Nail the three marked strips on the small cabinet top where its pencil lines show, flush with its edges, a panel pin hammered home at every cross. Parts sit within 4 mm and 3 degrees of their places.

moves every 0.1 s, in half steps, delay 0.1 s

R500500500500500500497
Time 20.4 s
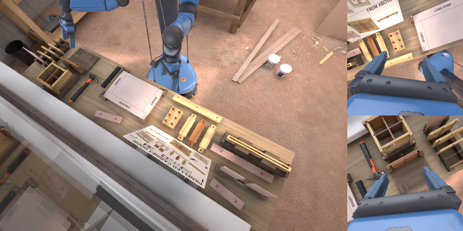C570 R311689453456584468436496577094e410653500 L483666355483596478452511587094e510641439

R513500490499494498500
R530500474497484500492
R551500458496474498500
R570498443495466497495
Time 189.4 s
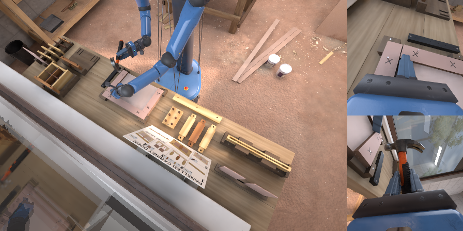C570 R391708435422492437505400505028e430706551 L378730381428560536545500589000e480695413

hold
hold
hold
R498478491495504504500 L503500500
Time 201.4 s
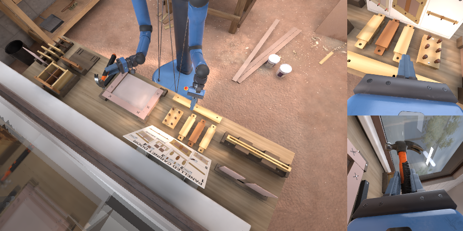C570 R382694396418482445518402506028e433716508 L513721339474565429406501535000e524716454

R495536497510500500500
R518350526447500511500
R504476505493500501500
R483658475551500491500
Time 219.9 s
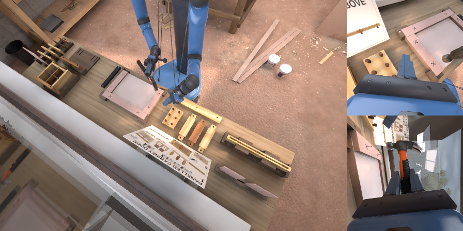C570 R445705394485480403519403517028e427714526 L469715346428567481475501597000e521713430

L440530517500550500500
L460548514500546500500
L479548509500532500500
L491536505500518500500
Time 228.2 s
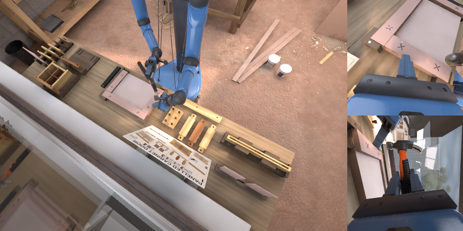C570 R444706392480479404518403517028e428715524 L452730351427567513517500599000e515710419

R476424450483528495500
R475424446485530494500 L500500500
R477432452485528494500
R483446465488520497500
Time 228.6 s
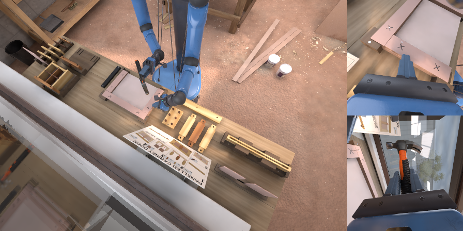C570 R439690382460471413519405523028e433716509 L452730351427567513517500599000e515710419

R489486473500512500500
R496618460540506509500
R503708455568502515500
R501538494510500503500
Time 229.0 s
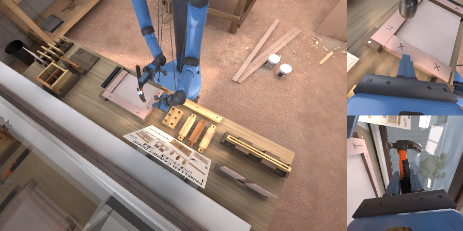C570 R437705373453486413525403502028e437715499 L452730351427567513517500599000e515710419

R497348532446500489500
R500470510490500497500
R503652472550500512500
R501534494508500504500
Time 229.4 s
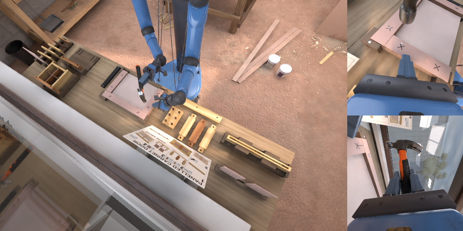C570 R437705373453486413525403502028e437715499 L452730351427567513517500599000e515710419

R498350530446500489500
R501472507492500496500
R502652473551500511500
R499532496508500504500
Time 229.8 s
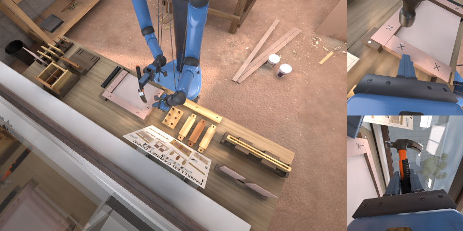C570 R438706373453487413524403502028e437715499 L452730351427567513517500599000e515710418

R498350530446498489500
R501474507490500497500
R502654473550500512500
R499534496508500504500
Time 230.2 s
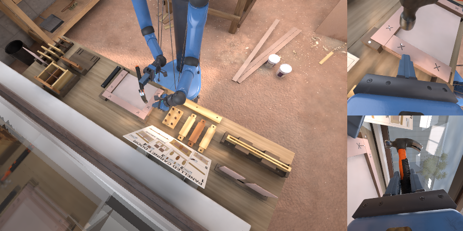C570 R438706373453486413525403502028e437715499 L452730351427567513517500599000e515710419

R498350530447500488500
R499474506492500496500
R503654472550500512500
R501534494508500504500
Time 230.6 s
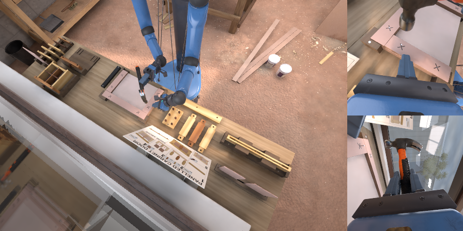C570 R437707373453486413524403502028e437715499 L452730351427567513517500599000e515710419

R496348531447500488500
R499468508490500497500
R503654472550500512500
R501600479531500507500
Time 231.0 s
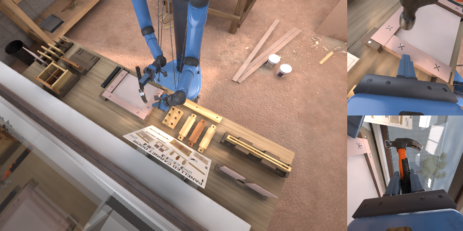C570 R438707373453485413525403503028e437715499 L452730351427567513517500599000e515710419

R498452504482500496500
R497436510481500495500
R499470506
R500494503496500501500
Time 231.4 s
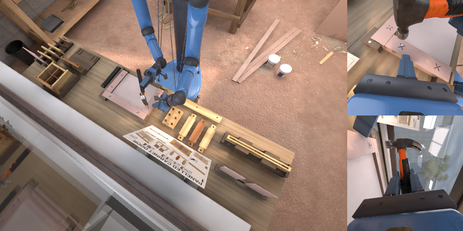C570 R437705373453484413524403505028e437715499 L452730351427567513517500599000e515710419

hold
R500498500
hold
hold
R500428520475502494500 L512484496
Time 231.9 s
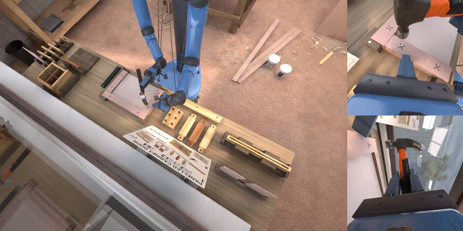C570 R437705373453484413524403505028e437715499 L452730351427567513517500599000e515710419

R497396532463506491500 L527466489500496500520
R502546499512504503500 L548452493500486500500
R507682467560502514500 L565444502500478503540
R501536494510500503500 L574440503500472503540
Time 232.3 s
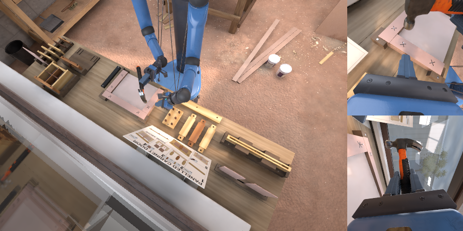C570 R437708374451485414524403502028e437715499 L460722350426567507510500600003e517710418

R496350531447500488500 L579438504500468503540
R501472507493500498500 L577436508500470503536
R505652473550500512500 L572440507500472503531
R501534494508500504500 L555458502501478502500
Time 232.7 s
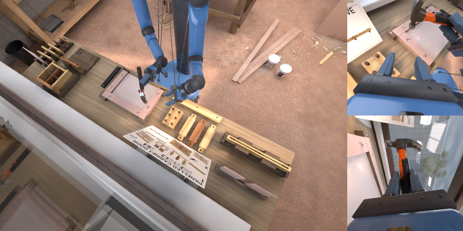C570 R438708374451486414524403502028e437715499 L478708351425565489487501599061e523712424

R497350528446498489500 L536472500501486502500
R499474506493500498500 L518484501501494502500
R502654473551500511500 L505494503500498500500
R499534496508500504500 L500500500
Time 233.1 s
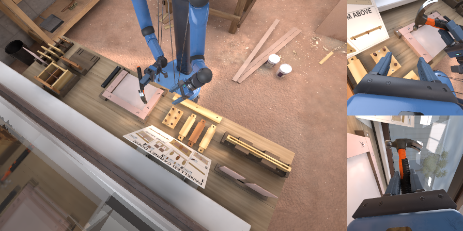C570 R438709374451486414524403502028e437715499 L485702351425564483477500597070e525712425

R498352530446500489500
R501474504490500497500
R503652472551500511500
R500528497508500504500
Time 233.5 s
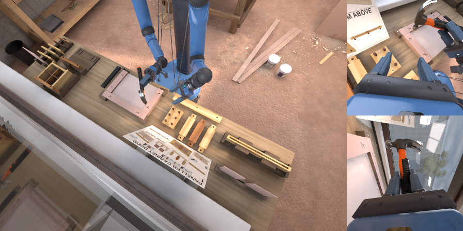C570 R438709374451486414524403502028e437715499 L485702351425564482477500597070e525712425

R496342531444500490500
R499466508490500497500
R503650475549500510500
R499532496508500504500
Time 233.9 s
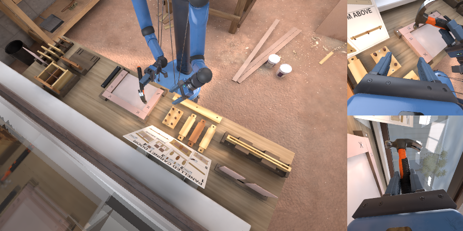C570 R438708374451485414524403503028e437715499 L485702351425564483477500597070e525712425

R497346528446500489500
R499462508489500496500
R503650475551500511500
R502602480532500508500
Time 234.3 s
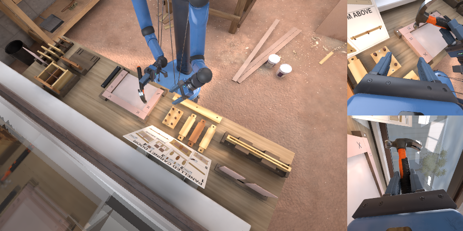C570 R437707374450484415524403504028e437715499 L485702351425564483477500597070e525712425

R501458502483500498500
R501436507482498496500
R499472506490500497500
hold
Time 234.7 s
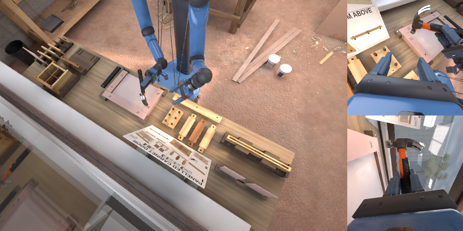C570 R438707373451484414524403504028e438715498 L485703351425564483477500597070e525712425

hold
hold
hold
R499432521475498497500
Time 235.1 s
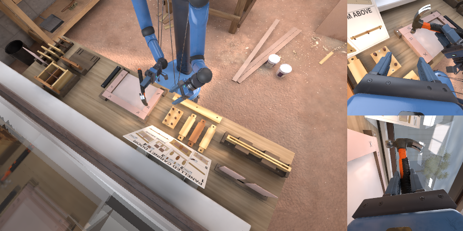C570 R437707373450484415524403505028e438715498 L485703351425564483477500597070e525712425

R497398532462498494500
R500544497514500505500
R503680465560502514500
R499532493508500504500
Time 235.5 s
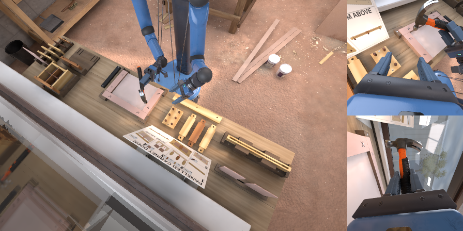C570 R437709375451485414525403502028e437715500 L485702351425564482477500597070e525712425

R497340532443498489500
R500456513486500495500
R503646478549502510500
R502598480532500508500
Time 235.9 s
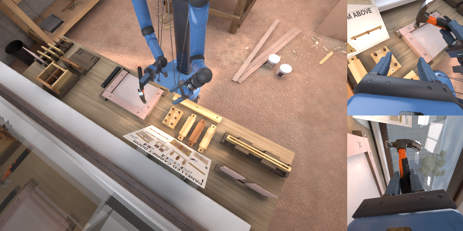C570 R437708375451483414524403505028e437715500 L485702351425564482477500597070e525712425

R500458500485498497500
R498438507481500495500
R499472506
R501492504496500501500
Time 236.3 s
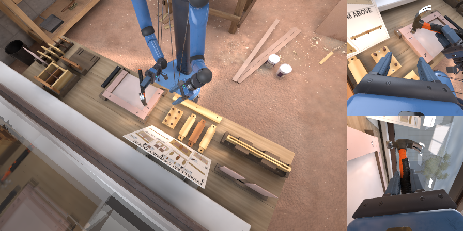C570 R437708374451484414524403505028e437715499 L485703351425564483477500597070e525712425

hold
hold
hold
R500496500
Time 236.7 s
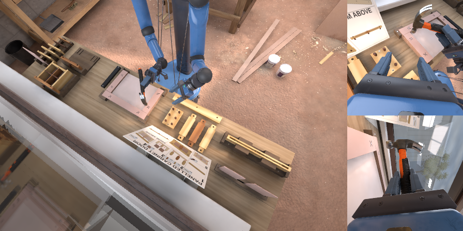C570 R437707374451483414524403505028e437715499 L485703351426564483477500597070e525712425

hold
R498494501
R486484508496504501500
R470472516494508499500
R439468530492512499500
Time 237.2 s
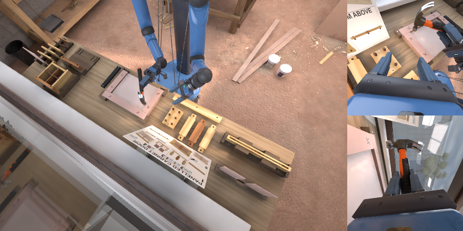C570 R435705375450482415524403506028e437715500 L485703351425564483477500597070e525712425

R412468543489518499500
R397468553486522498500
R391466555485524497500
R388466558485526497500
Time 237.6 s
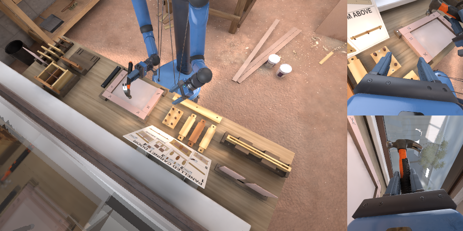C570 R415699385438477425524403509028e434716506 L484703351425564483477500597070e525712425

R390466558486526498500
R401470552486522498500
R413472545488518497500
R436480535492514499500
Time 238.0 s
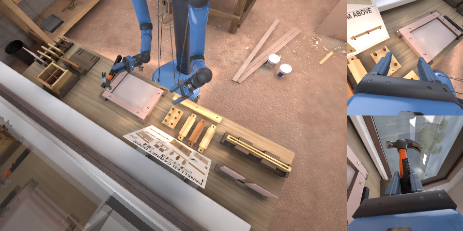C570 R392692397425473440524404514028e433716512 L485703351425564483477500597070e525712425

R456508519502510499500
R464626483543506489500
R470706462569502484500
R498532494507500499500
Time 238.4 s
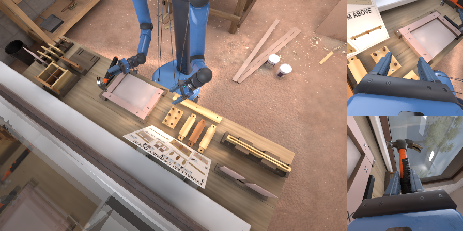C570 R382710397420490441518402492028e433716512 L485702351425564482477500597070e525712425

R521336530441498513500
R509452511486500501500
R486644478550500489500 L502496503
R487598480532500495500
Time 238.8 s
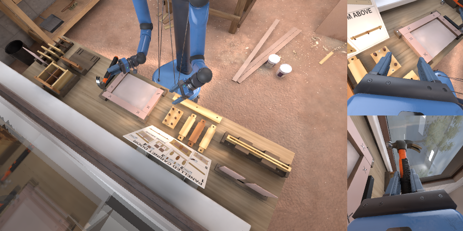C570 R382708398420489441518402494028e433716512 L485702351425564482477500597070e525712425

R502456499484500505500
R507434505480498503500
R505470506
hold
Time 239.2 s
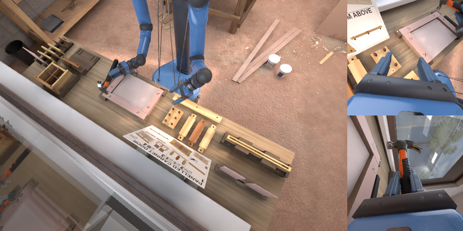C570 R382707397420488441518402495028e433716511 L484703351426564483477500597070e525712425

hold
R500498500
hold
hold
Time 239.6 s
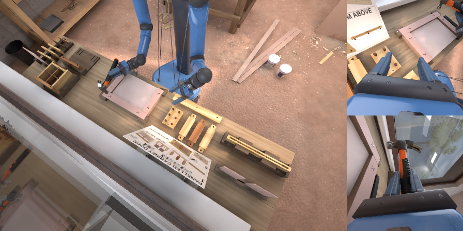C570 R382707397420488441519402495028e433716512 L484703351426564483477500597070e525712425

R501496502497500502500
hold
hold
R505482516496500501500
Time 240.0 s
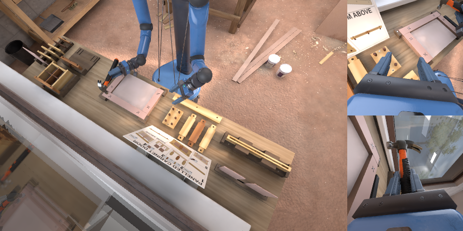C570 R382707397420487441519402496028e433716512 L485702351426564483477500597070e525712425

R512466539492500503500
R526464571488500507500
R538464600483500508500
R543464616482498509500
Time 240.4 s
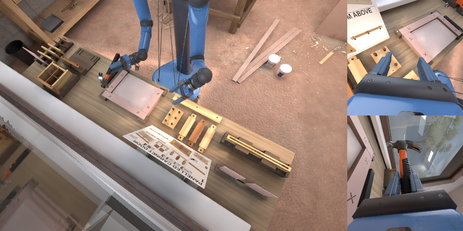C570 R386701409421482441522402501028e434715520 L485703351425564483477500597070e525712425

R543462619480498510500
R540464613480500510500
R535468600483500508500
R527476573488500507500
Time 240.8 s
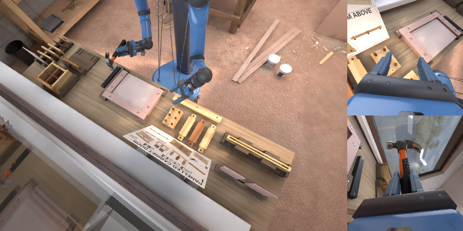C570 R396694434423469444528405514028e428709544 L485702351425564483477500597070e525712425

R517506545498500504500
R499626498539500492500
R488706469569500484500
R498532494509500498500
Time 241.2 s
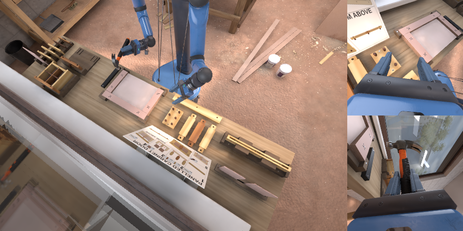C570 R397711439423483439525403496028e421705551 L485702351425564483477500597070e525712425

R512338529441500513500
R503454510487500503500
R491644479550500489500
R494596482531500494500
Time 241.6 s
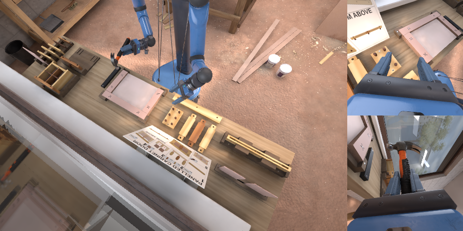C570 R398709440423482439525403498028e421705551 L485702351425564483477500597070e525712425

R501456502482500504500
R504436505478500504500
R502472503
hold
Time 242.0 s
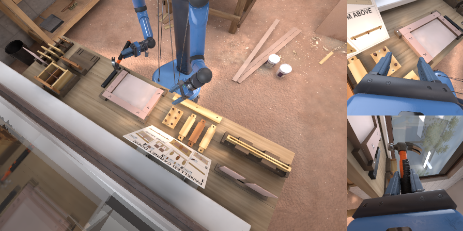C570 R397709439423481440525403499028e422705551 L484702351426564483477500597070e525712425

hold
hold
R504494476489492499500
R509490450479484493500
R510486426473478488500
